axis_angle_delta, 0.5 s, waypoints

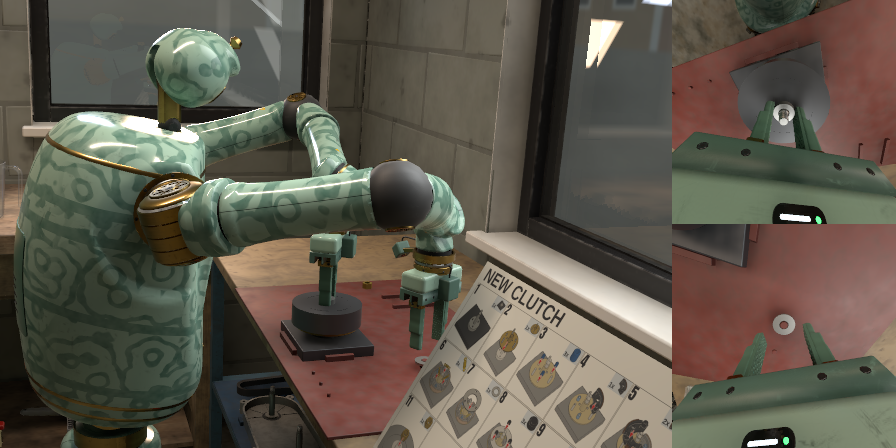R 509 -191 60, 0 0 -100, 86 50 0, 52. L 373 -55 95, 0 0 -100, 50 87 0, 28. Base. Camera -57 -1375 571, 31 92 -24, 95 -30 5

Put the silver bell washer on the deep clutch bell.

right position: 0.0 0.0 -3.3
left position: 0.0 0.0 0.8; gripper: 4.0
base: 0.0 0.0 0.0
